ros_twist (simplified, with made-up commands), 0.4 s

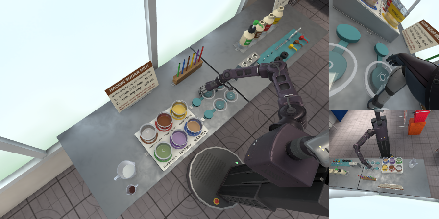R 438 -323 28, -1 0 -100, 65 76 -1, 81, tips 13 -19 98, 18 98 99, 3 98 100, -11 99 97, -23 96 80. Base. Camera 362 353 1186, 20 -32 -93, -82 -57 2

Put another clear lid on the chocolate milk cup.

twist: {linear: {x: 0.000, y: 0.000, z: -0.013}, angular: {x: 0.00, y: 0.00, z: 0.00}}
gripper: {position: 0.080}
thumb: {thumb_x: 0.000, thumb_y: 0.000, thumb_z: 0.000}
index: {index_x: 0.000, index_y: 0.000, index_z: 0.000}
middle: {middle_x: 0.000, middle_y: 0.000, middle_z: 0.000}
ring: {ring_x: 0.000, ring_y: 0.000, ring_z: 0.000}
little: {little_x: 0.000, little_y: 0.000, little_z: 0.000}
cmd_vel: {linear: {x: 0.000, y: 0.000}, angular: {z: 0.000}}
